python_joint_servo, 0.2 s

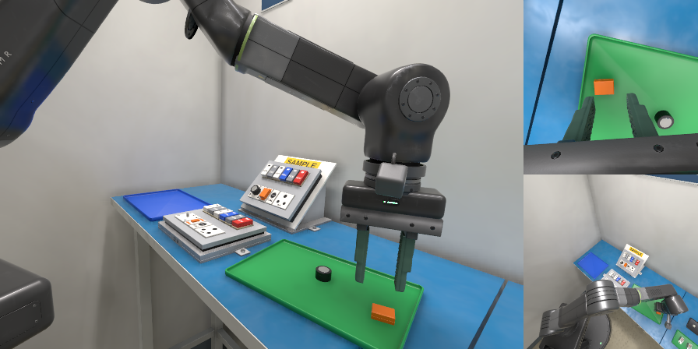R joints 62 56 55 0 68 116, 307 -603 60, 0 0 -100, -4 100 0, 37. Torso joints 453. Camera -59 -587 248, 90 40 -17, 41 -91 4
arm.servo_j([1.081, 0.979, 0.967, 0.003, 1.192, 2.020])
arm.gripper.move(0.037)
torso.move(0.453)

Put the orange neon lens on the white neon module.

arm.servo_j([1.093, 1.001, 0.939, 0.003, 1.200, 2.051])
